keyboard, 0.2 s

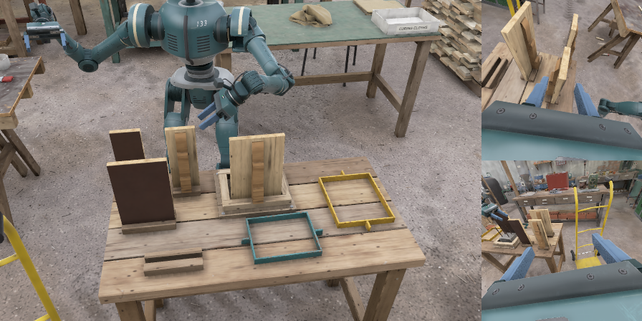R -719 634 1473, 34 28 -90, -92 -10 -38, 110. L -131 763 1168, -79 60 -12, -15 1 99, 50. Base. Camera 1063, -1 62 78, 100 1 0

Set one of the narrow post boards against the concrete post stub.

L> a8 f5 s2
